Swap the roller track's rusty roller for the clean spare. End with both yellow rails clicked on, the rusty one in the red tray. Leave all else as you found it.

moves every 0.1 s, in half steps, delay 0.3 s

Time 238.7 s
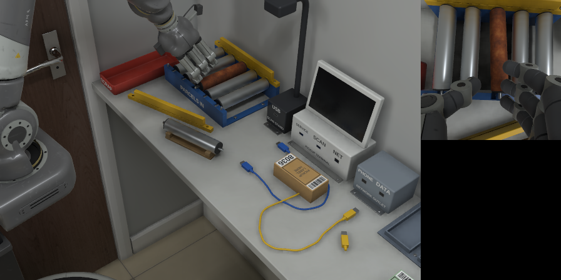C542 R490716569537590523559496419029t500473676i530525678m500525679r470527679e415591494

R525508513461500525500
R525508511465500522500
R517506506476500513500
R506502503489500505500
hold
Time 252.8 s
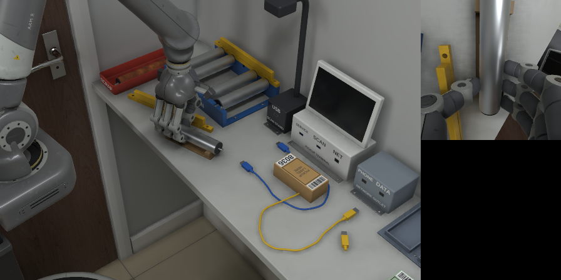C542 R478734524496600494441493420028t500474675i530525678m500525678r470525678e422593494

R510432533500474504500
R516450550499460506500
R521472561499452506500
R520488565499448506500
R520492565499448506500
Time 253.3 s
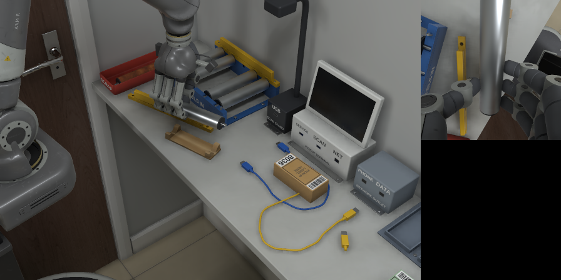C542 R480713529495600494453493412028t500474675i530525678m500525678r470525678e415589489

R520492565501448506500
R520492563501448506500
R520492565501448506500
R520492565501448506500
R520494563501448506500
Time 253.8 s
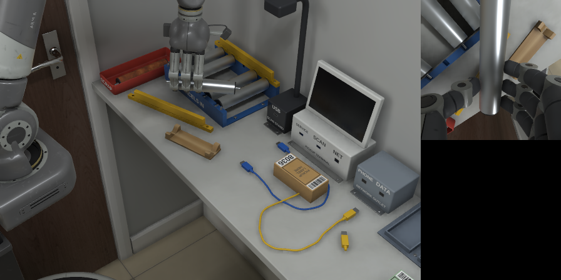C542 R485710545493599491497491400028t500474675i530525678m500525678r470525678e422594497

R520504563501450506500
R521518559501456504500
R519536543502470502500
R515550526502484502500
R512556514e528528516
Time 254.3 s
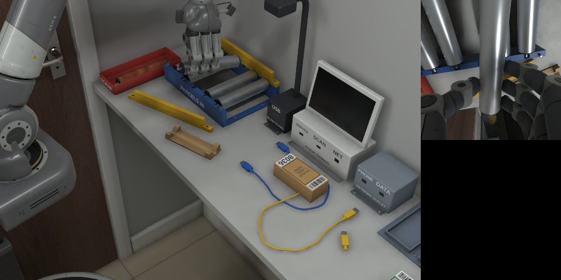C542 R490709563491599487545493411028t500474675i530525678m500525678r470525678e432603507

R509554507
R506532501500500498500
hold
hold
hold
